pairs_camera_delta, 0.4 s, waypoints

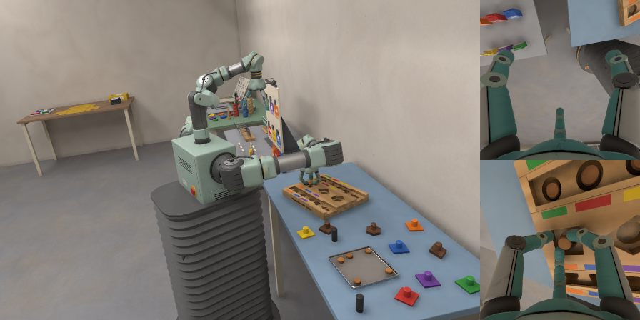R 354 104 1733, 20 73 66, -22 69 -69, 25, tips 0 -20 146, 19 10 146, -18 10 146. L 104 -294 1881, 11 92 37, 49 27 -83, 142, tips 0 82 147, 71 -41 147, -71 -41 147. Base. Camera 1648, -11 -92 -37

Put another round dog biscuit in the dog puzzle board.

R: position x=+0 y=+0 z=+0 grip=+4 thumb thumb_x=+0 thumb_y=-4 thumb_z=+0 index index_x=+2 index_y=+2 index_z=+0 middle middle_x=-2 middle_y=+2 middle_z=+0 | L: position x=+0 y=+0 z=+0 | base forward=+0 left=+0 turn_left=+0.0
